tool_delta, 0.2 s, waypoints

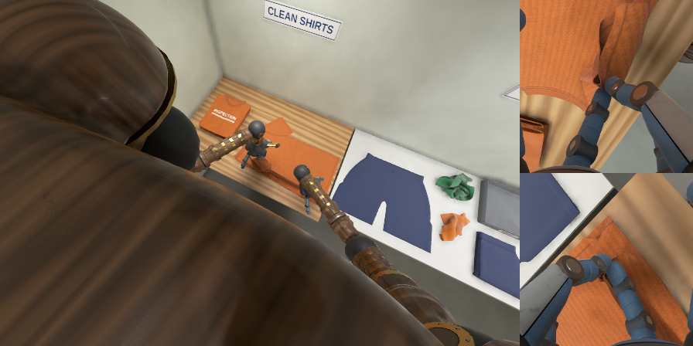R 345 1059 226, 48 84 -24, -75 54 38, 0, tips 0 -5 179, 115 0 177, 2 11 181, -120 0 176. L -14 964 455, 0 100 0, 64 0 -77, 0, tips 0 11 182, 115 0 177, -1 -6 182, -115 0 177. Base. Head 38 70. Camera 1937, 0 94 33, 100 0 0

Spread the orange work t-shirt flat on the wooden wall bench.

R514497498490501500500t500526482i500500500m498460470r500500500 L472510490499500497500t500469479i501500500m502543470r500500500 B500500500
